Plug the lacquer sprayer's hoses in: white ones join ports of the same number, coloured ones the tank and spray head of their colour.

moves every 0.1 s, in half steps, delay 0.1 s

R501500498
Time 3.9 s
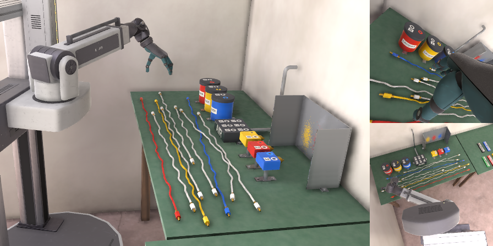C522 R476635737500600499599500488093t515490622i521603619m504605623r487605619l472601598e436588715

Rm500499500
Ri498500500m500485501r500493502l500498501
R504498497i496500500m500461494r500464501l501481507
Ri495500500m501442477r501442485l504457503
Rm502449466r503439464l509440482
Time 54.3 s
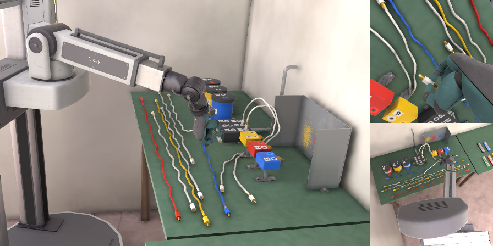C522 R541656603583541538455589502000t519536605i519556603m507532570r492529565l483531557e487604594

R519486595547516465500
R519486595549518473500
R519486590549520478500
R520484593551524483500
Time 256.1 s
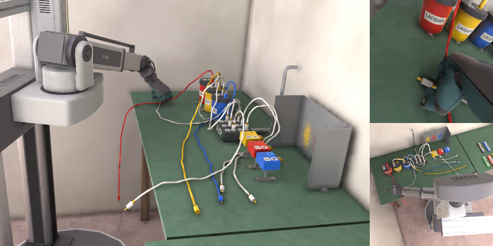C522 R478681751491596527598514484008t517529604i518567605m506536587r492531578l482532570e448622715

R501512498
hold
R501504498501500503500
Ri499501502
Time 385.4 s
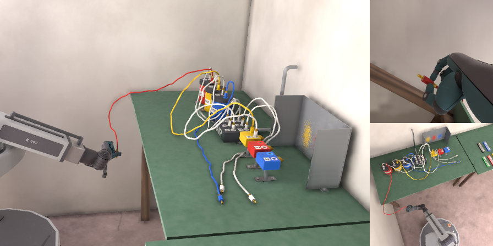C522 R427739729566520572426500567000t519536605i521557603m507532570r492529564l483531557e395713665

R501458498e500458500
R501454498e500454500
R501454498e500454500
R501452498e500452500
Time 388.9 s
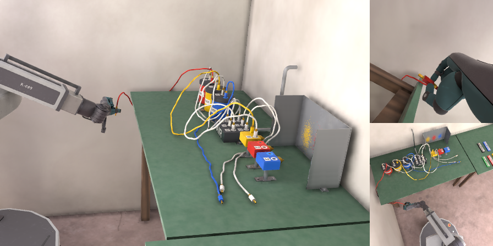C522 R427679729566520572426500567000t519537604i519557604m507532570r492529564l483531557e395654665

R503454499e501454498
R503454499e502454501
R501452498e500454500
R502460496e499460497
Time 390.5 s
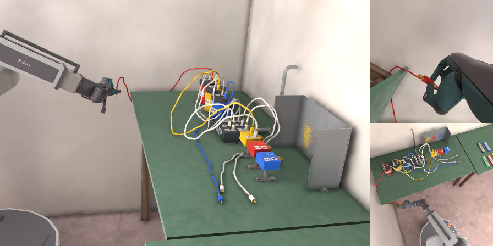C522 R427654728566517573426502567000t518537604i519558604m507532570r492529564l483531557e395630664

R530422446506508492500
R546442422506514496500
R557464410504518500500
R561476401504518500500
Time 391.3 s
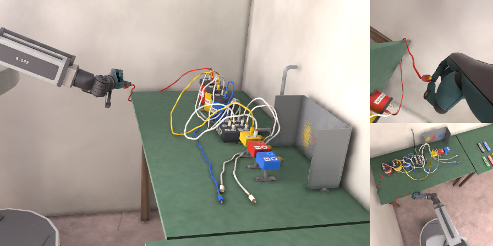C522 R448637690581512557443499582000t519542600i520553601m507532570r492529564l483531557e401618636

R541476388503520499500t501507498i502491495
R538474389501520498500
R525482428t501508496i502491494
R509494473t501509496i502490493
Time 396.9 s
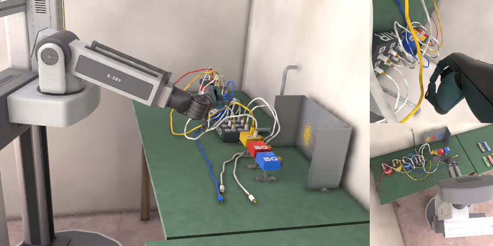C522 R547632631587511547453499588000t517542602i521551600m507533575r492530568l483531560e494614584

Rt501504498i500497498m500499496l501500496
Rt501498501i501501501m500499496r500500496l501500496
Ri500502501l501500500
Rt500498501m500500502r499500500l501500503
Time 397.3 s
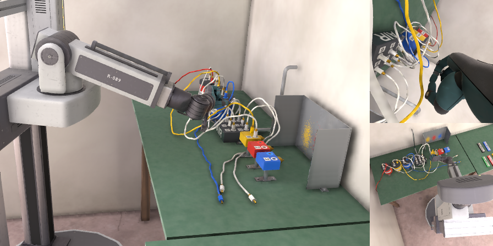C522 R547632631587511547453499588000t517540603i521553601m507532571r492529565l483531557e494614584

Rt500501500i500500499m500501505r499500503l500500505
Rt501506497i501495497l500501505
Rt502511493i502491494m500500501r500500499l501501502
Rt502509494i501493495m500500496r500500496l501500498
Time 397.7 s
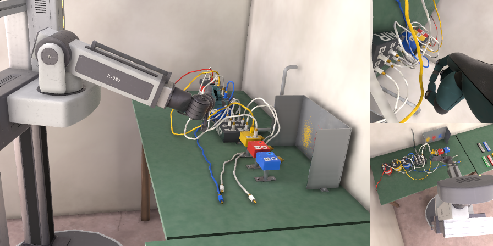C522 R547632631587511547453499588000t517542602i522551599m507533576r492530568l483531561e494614584

Rt501502498i500499499m500499496l501500496
Rt500498501i500502501m500499496r500500496
Rt500498501i500502501m500500499r500500498l501500501
Rm500501503r500500501l501500504
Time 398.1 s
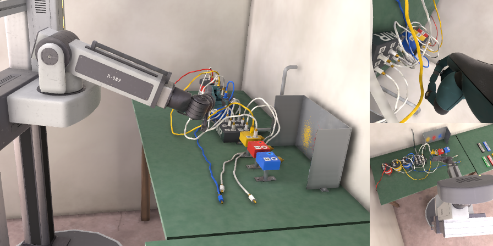C522 R547632631587511547453499588000t517540603i521553600m507532571r492529565l483531557e494614584

Rm500501505r500500503l501500505
Rt501505497i501496498m500501505r500500503l501501505
Rt502510494i502492495m500500501r499500500l501501502
Rt502511494i502491495m500500498r500500497l501500499
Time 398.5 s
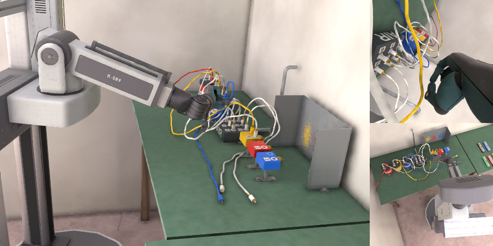C522 R547632631587511547453499588000t517541602i521551600m507533576r492529569l483531561e494614584

Rt501504498i501497498m500499496r500499496l501500496
Rt500499501i500502501m500499496r500500496
Rt500498501m500500498r500500497l500500499
Rm500500502r499501500l500500503
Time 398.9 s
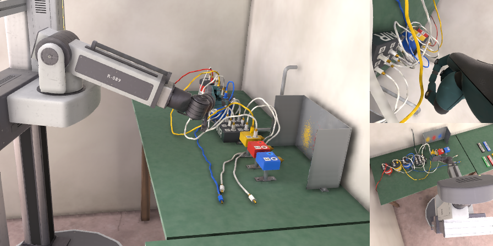C522 R547632631587511547453499588000t517540603i521553601m507532572r492529565l483531557e494614584

Rt501500500m500501504r499500502l500500505
Rt501506497i501495497m500501505r499500503
Rt502510493i502492494m500500501r500500499l501500502
Rt501509494m500500497r500500496l501500498
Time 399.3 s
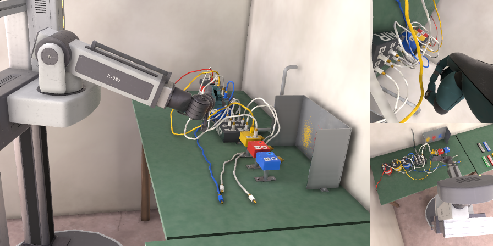C522 R547632631587511547453499588000t517542602i521551600m507533576r492529568l483530561e494614584

Rt501503498i500498499m500499496l501500496
Rt500498501i500502501m500499496r500500496
Rm500500499l501500500
Rm500501502r500500501l501501503
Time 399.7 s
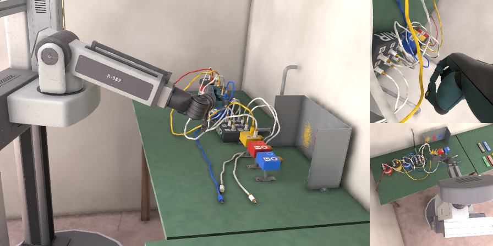C522 R547632631587511547453499588000t517540603i520553600m507532572r492529565l483530557e494614584

Rt501502499i501499499m500501505r500500503l501501505
Rt501507496i501494496
Rt502511493i502491494m499500500r499500499l501500501
Rt501507496i501494497m500499496r500500496l501500497
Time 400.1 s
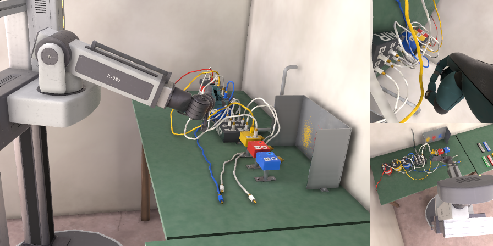C522 R547632631587511547453499588000t517542602i520551599m507533576r492529568l483531561e494614584

Rt501501499i501499500
Rt500498501i500502501m500499496r500500496l500500497
Rm500500501r499500499l501500502
Rm500501503r499500502l501500504
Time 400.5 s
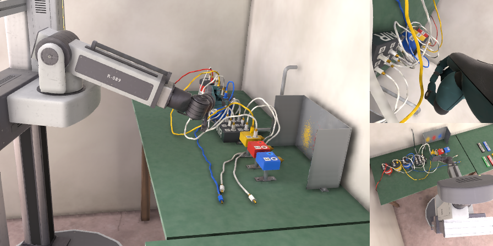C522 R547632631587511547453499588000t517540603i521553600m507532571r492529565l483531557e494614584

Rt501503498i501498498m500501505r499500504l501500505
Rt501509495i501493496m500501503r500500501
R503492499t501509495i501493496m500500501
R507466499t501501499i500501500m500501503r500501502l500500502
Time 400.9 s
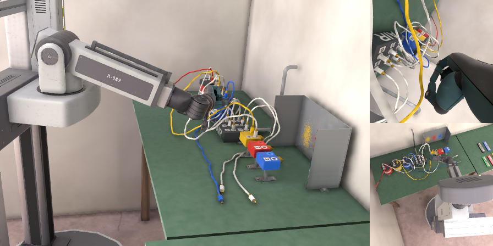C522 R547631631587511547453499588000t517542602i521551600m507533576r492529569l483531561e494614584

R512440499t500491502i499512504m499502508r499501507
R513424500496500494500t500485503i498518505m499502506r499501507l500501508
R513418500495498488500t500486503m499502508r499501507
R511428501496498487500t500493501i498507502l499502507
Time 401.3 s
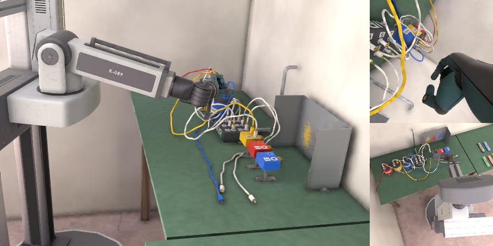C522 R550614632587508548452504588009t517528605i519568604m506535585r491531577l483531568e495601585

R511444501496500487500l500501502
R507470499t500500499l500501502
hold
Rt500501500
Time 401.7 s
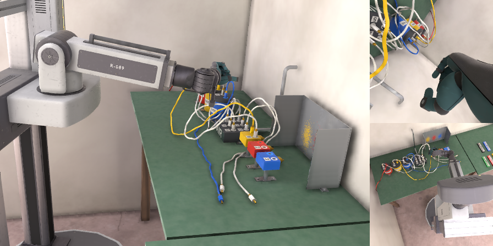C522 R551608632588505548452508587010t517527604i518569605m506536587r491531579l482532570e496596585

Rt500501500
hold
B495503500
B487506500
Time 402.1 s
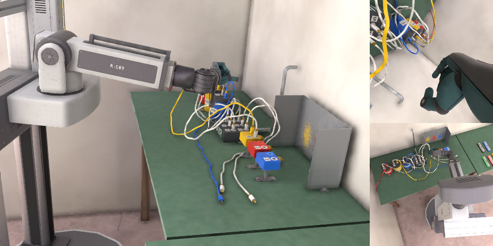C522 R551608632588504547452508588009t517528604i518569605m506536587r491531579l482532570e495596585

B479510500
B473514499
B466518499
B459521499
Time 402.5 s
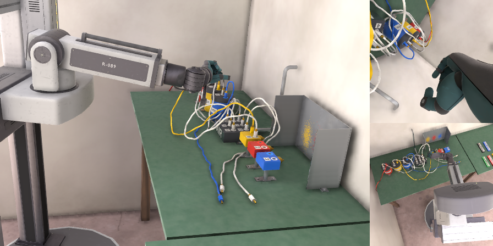C522 R540608639588504547452508588009t517528604i518569605m506536587r491531579l482532570e485596592

B454523499
B450526499
B447528499
B444529499
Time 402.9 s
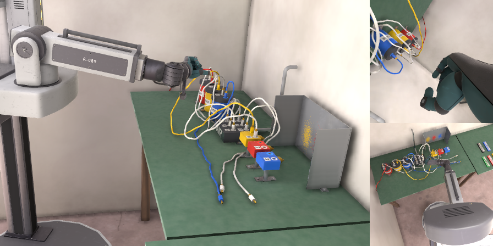C522 R520608653588504547453508588009t517528604i518569605m506536587r491531579l482532570e465596606

B442530499
B442530499
B442530499
B444528499
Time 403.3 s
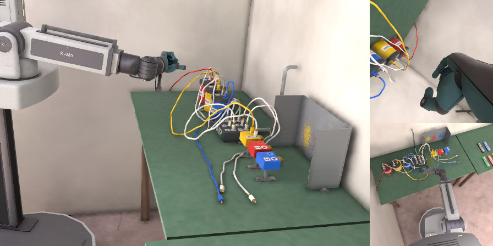C522 R497608668588504547453508588009t517528604i518569605m506536587r491531579l482532570e441596622

B447527500
B451525500
B456523499
B461520499
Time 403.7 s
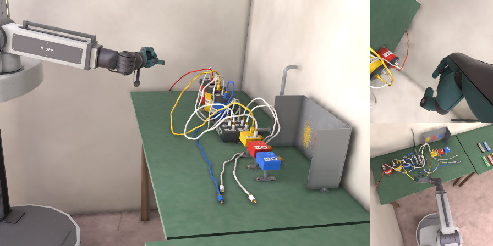C522 R477608682588504547453508588009t517528604i518569605m506536587r491531579l482532570e422596635

B467516499
B475513500
B482509500
B489505500
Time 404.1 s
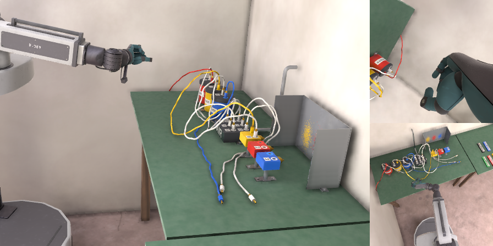C522 R466608690588504546453508588009t517528604i518569605m506536587r491531579l482532570e411596642

hold
hold
hold
hold
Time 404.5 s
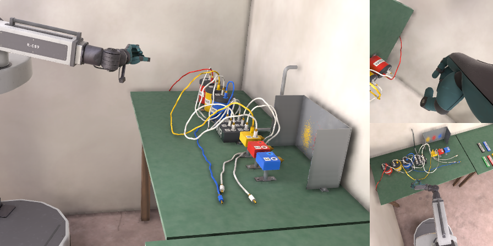C522 R466608689588504546453508588009t517528604i518569605m506536587r491531579l482532570e410596643

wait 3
Ri499500501
Rt501496506i499507508m500504506r500501502
Rt502484514i499519514m499517523r499505518l499503511
Rt499471517i499529513m498545535r497533539l495518528
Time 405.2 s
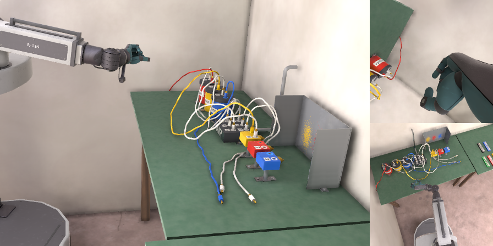C522 R465608690588504547453508588014t518526608i517573610m506538590r491532580l482532571e410596643

Rt498469511i503527505m498555529r497560539l491548533
Rt497477504i503514500m499550513r498562522l490560519
Ri504507498m500530501r500538504
Rt500495500r500519497l499523495
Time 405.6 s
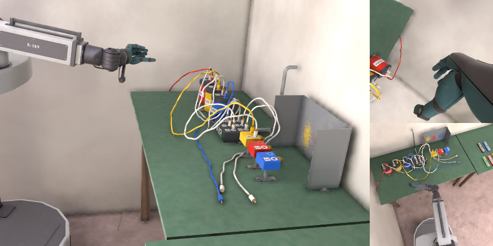C522 R465608690588504547453508588091t516493622i519602619m504596624r488592623l472584605e410596643

Rt499498500r500510497l500512494
R506502505494498495500t499503500i501498501m500496500r500503498l501497501
R521510524481492479500t499507500i500494502m500492500r500496499l501492504
R523514543467486463500t500510500i500491503m500489500r500491500l501492504
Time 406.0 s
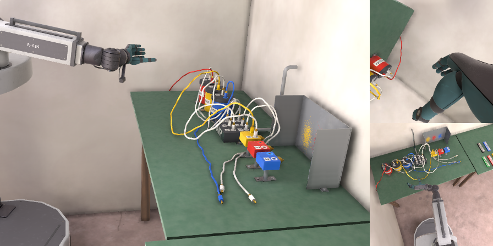C522 R467609692587501549452517586092t515493622i521602620m504600623r488601620l472594602e412596645

R500510558459482452500t500511500i500491503m500489500r500490500l500494502
R477504567456478444500t500511500m500489500r500490500l500494502
R476500571457474443500t500511500i500493501m500489500r500489500l500492502
R485500571457472443500t500509500i500492501m500489500r500489500l500493502
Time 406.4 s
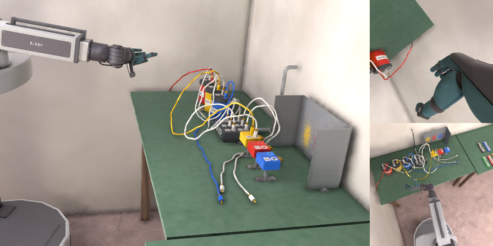C522 R465610705578488561454555569070t515505622i521593622m504588623r488590620l472587605e413594656

R490498569459470444500t500507500i500490501m500490500r500490500l500493502
R490496564461470444500t500506499i500492500m500495500r500496500l500499501
R488496559462470443500t500506500i500494500m500497500r500496500l500499500
R486496554464470442500t500505500i500496500r500496500l500498500
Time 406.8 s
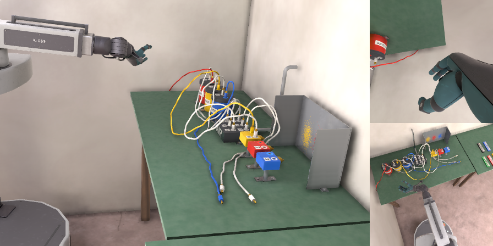C522 R461609723551481584478591535049t515516622i521581623m504577623r488580620l472580607e414590667

R487494552464468442500t499500500i500495500
R491494549466468443500t500501500m500499500
R496496547464466442500t500498500i500499500
R505494547466466443500t500504499i500498500m500498500
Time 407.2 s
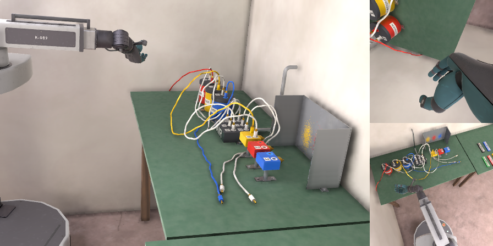C522 R457609733525487596511599511044t515517622i521577623m504576623r488576620l472578607e415586677

R512494551466464443500t500499500i500499500m500500501
R519494552466464443500t500501500m500500501
R524494550468464444500t500501500m500501500l501498501
R528494552468464444500
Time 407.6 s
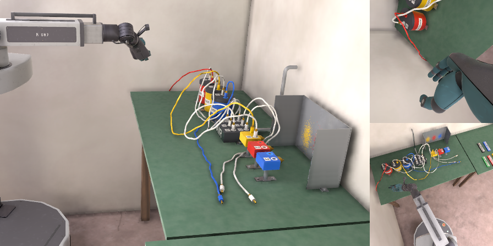C522 R460608747493512599557582495043t515518622i521576623m504576624r488576620l472578607e421581688

R528494555468464444500t500501500l501499500
R530492556466462443500l500502500
R531492554467462445500
R533494555466460447500
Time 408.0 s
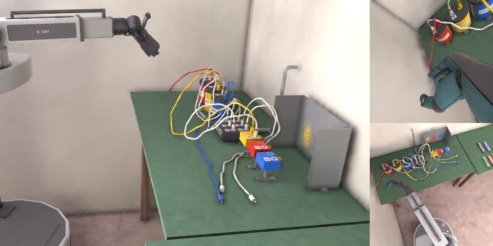C522 R465608757478538590584554497042t515519622i521576623m504576623r488576620l473577607e429576702

R535494556464460446500
R536494556464462446500
R539494556464460446500
R545494554465460449500
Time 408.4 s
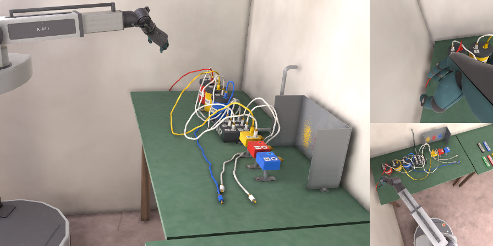C522 R472608769476570567597518516042t515519622i521576623m504576623r488576620l473578607e437571717

R552496553463460450500
R555496555460460451500
R559498557463462452500
R558498554465466458500
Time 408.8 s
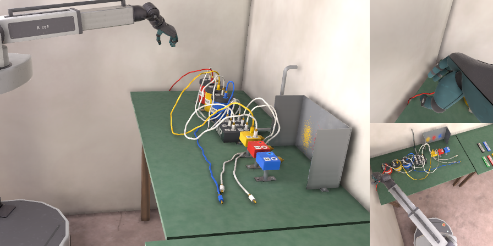C522 R484608780490592537589491544042t515519622i521576623m504576623r488576620l473578607e446567734

R549500545472472466500
R536500531480480477500
R520500514
R505498503499498497500
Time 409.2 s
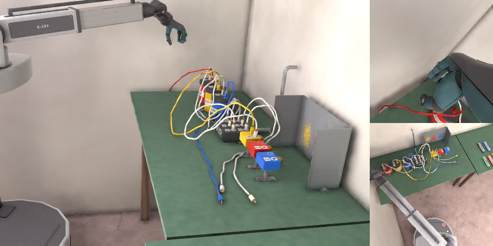C522 R494609789506598519576483563042t515519622i521576623m504576623r488576620l473578607e452566744

hold
hold
R502502496
R502510496e501512503
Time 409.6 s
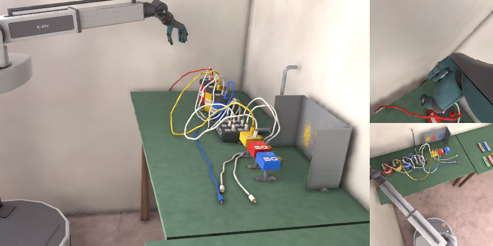C522 R494609789506598519576483563042t515519622i521576623m504576623r488576620l472578607e452566744

R501522498e499524502
R501534498e498536504
R501544498e499546502
R501552498e499552502
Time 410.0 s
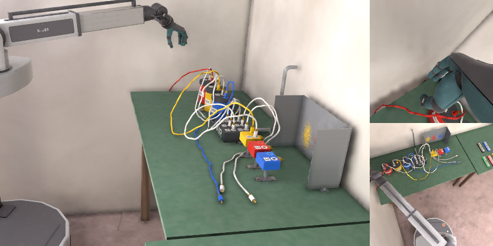C522 R494615789506598519576483563042t515519622i521576623m504576623r488576620l472578607e452574744

R502552496e499552502
R502548496e499548502
R501536498e499538502
R501536498e498538504
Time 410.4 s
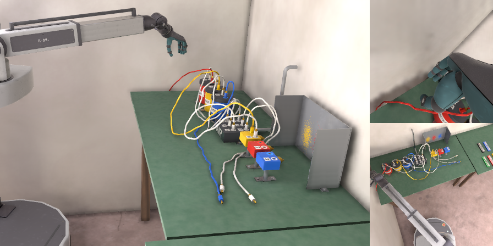C522 R494626789506598519576483563042t515519622i521576623m504576623r488576620l472578607e452584744

R499542497e499544502
R501540498e499542502
R501542498e501544503
R501540498e501542503
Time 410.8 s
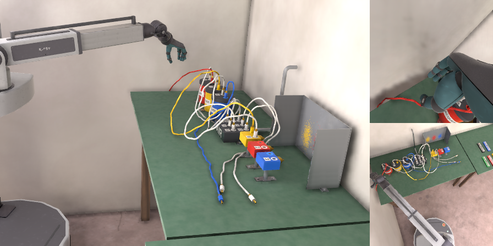C522 R494635789506598519576483563042t515519622i521576623m504576623r488576620l472578607e452593744

R501536498e499538502
R502536496e499538502
R502536496e499538502
R501528498e499530502
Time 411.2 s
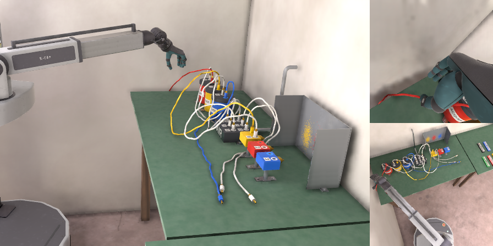C522 R494643789506598519576483563042t515519622i521576623m504576623r488576620l472578607e452602744

R501514498
hold
hold
hold
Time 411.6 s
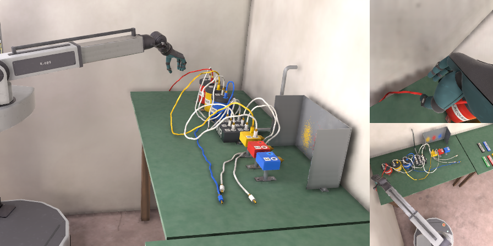C522 R494646789506598519576483563042t515519622i521576623m504576623r488576620l472578607e452604744

hold
R501504498
R502520501
R502538505
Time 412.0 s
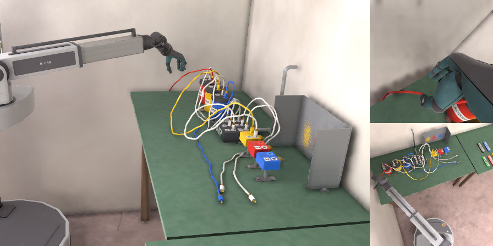C522 R494649789506598519576483563042t515519622i521576623m504576623r488576620l472578607e452605744

R502546505
R502548505
R504548506
R504548506498500499500
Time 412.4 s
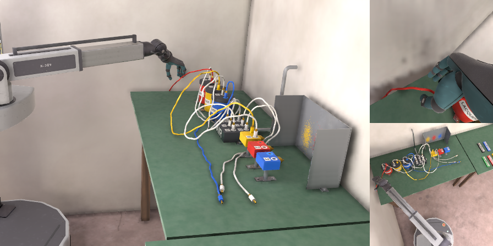C522 R494658791506598519576483563042t515519622i521576623m504576623r488576620l472578607e453614746

R502548505
R496544504
R486542502500498500500
R474534498499494502500
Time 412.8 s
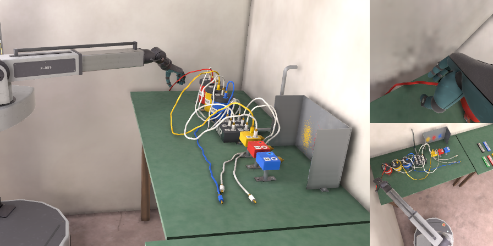C522 R493668792507598518575483563042t515519622i521576623m504576623r488576620l473578607e451623747

R465524494496488503500
R459514493496484504500
R455510491495482506500
R455506491495482506500
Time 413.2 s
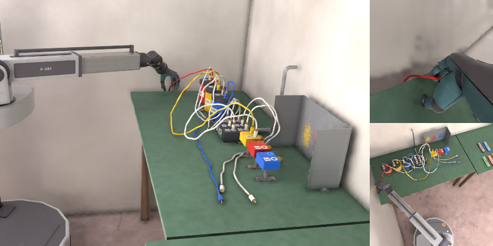C522 R484673791502599516569487572042t515519622i521576623m504576623r488576620l472578607e447625745

R454506493495482506500
R453506492495482506500
R453506492495482506500
R453504492495482506500
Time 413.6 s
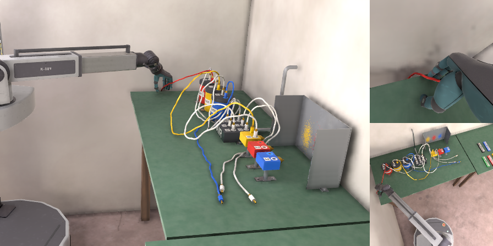C522 R472674789496599511557494582042t515519622i521577623m504576623r488576620l472579607e443625743

R454504493493482505500
R454504493494482504500
R453502492494484504500
R451502491493484505500i501499500l500499500
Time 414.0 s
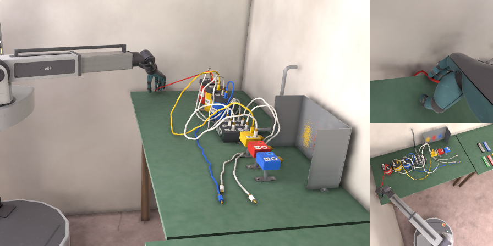C522 R464674788493600506548498588043t515519622i521576623m503578623r488576620l472579607e438624742

R450504493491482504500m501498500
R450504493491482504500
R449504494493482505500m502497500
R447506494493482505500l501499500
